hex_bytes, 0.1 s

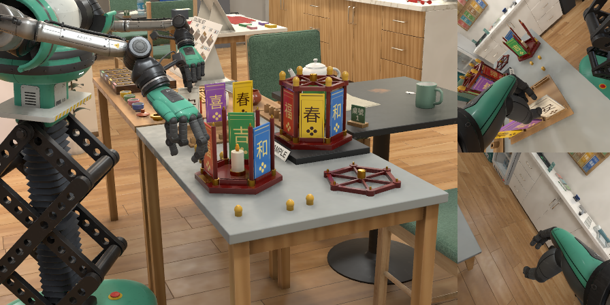R -100 411 1242, 1 100 -1, 77 -2 -64, 50, tips 15 14 124, 24 79 125, 6 80 125, -10 40 66, -22 39 59. L -152 478 2141, -1 100 0, -34 0 94, 10, tips 15 -29 125, 16 -64 125, 7 -44 74, -10 -40 66, -22 -39 60. Base. Camera 1398, -1 32 95, 100 3 0

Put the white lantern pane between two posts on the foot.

8008008008008008007838008008008008008008008008008008008008008008008028008257FD808803E76800800800800800800800800800800800800800800800800800800
